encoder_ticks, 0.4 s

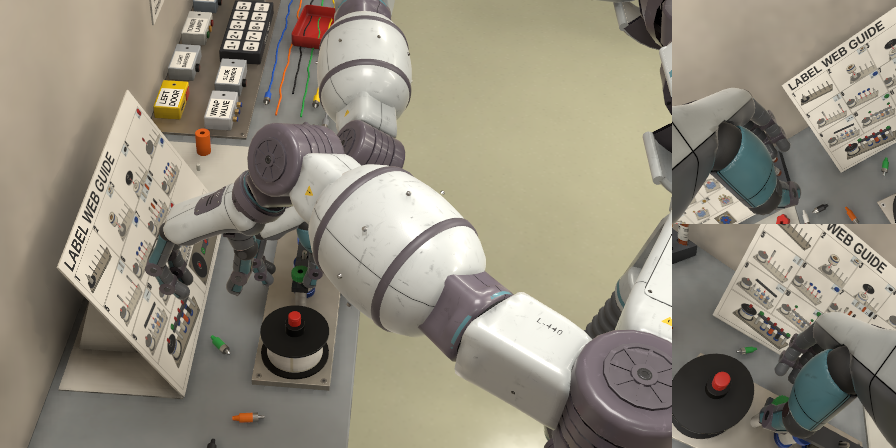R joints 93 19 -103 112 40 -84 101, 585 121 974, -1 0 -100, 100 -1 -1, 45, tips 30 22 154, 34 87 154, 9 87 154. L joints 97 71 -83 117 63 -69 50, 657 338 1164, 0 0 -100, -100 0 0, 44, tips 21 -26 153, 30 -90 155, 6 -90 154. Torso joints 551. Base. Camera 439 1240 2088, 5 -74 -67, -100 -8 2
3103,2262,878,3324,2505,1088,3202,45,30,22,154,34,87,154,9,87,154,3154,2853,1107,3378,2764,1265,2620,44,21,-26,153,30,-90,155,6,-90,154,551,0,0,2048

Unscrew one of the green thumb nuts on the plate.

3105,2289,871,3373,2494,1070,3218,37,20,30,152,34,88,154,9,88,154,3153,2856,1107,3377,2766,1267,2618,44,21,-26,153,30,-90,155,6,-90,154,551,0,0,2047
